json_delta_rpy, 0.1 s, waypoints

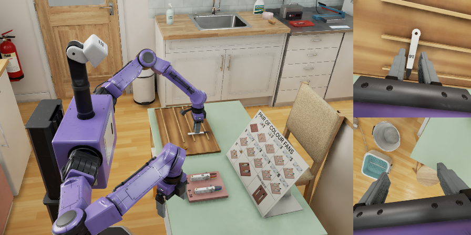R 383 -317 1052, 0 0 -100, 68 74 0, 94. L 531 391 847, 0 0 -100, -14 99 0, 28. Base. Camera 372 -1056 1910, 3 83 -56, 100 -3 1

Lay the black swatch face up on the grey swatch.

{"right": {"position": {"x": 0.5, "y": -0.8, "z": 0.1}, "rotation": {"roll": -0.3, "pitch": 0.4, "yaw": 0.1}}, "left": {"position": {"x": 0.0, "y": 0.0, "z": -12.0}, "rotation": {"roll": -0.4, "pitch": -0.2, "yaw": 0.5}}, "base": {"forward": 0.2, "left": -0.1, "turn_left": 0.1}}
